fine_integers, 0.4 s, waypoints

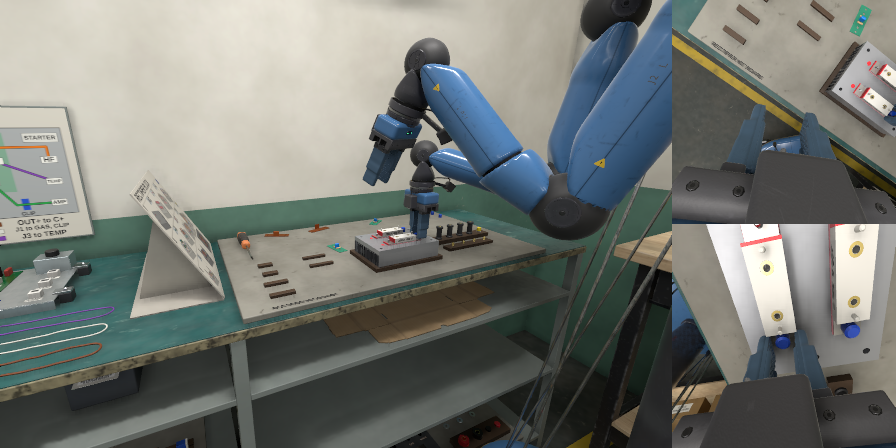R 448 -211 92, 1 0 -100, 71 -71 1, 23. L 510 59 289, 40 -14 -91, -34 -94 0, 38. Base. Camera 352 722 386, 34 -90 -28, -94 -35 -1
44773,-21122,9172,28951,12033,116,2258,51013,5898,28873,29510,-5150,6517,3770,0,0,0

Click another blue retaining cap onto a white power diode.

44699,-22435,11354,29266,11567,58,2758,51036,5917,28869,29510,-5151,6519,3770,18,8,1
